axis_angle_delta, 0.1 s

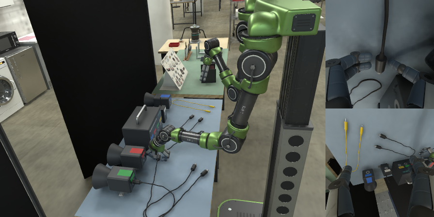R 360 -470 288, 24 27 -93, -8 96 26, 126, tips 0 -75 146, 12 74 147, -12 74 147. L 564 65 2, 5 -19 -98, 100 8 4, 32, tips 0 25 130, 12 -23 130, -12 -24 130. Base. Camera 165 1146 983, 26 -83 -49, -96 -24 -10

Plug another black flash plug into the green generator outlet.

right position: 0.0 0.0 0.0; index: 0.0 0.0 0.0; middle: 0.0 0.0 0.0
left position: 0.0 0.0 -0.1; gripper: 3.1; thumb: 0.0 -0.2 0.0; index: 0.0 0.1 0.2; middle: 0.0 0.2 0.0
base: 0.0 0.0 0.0
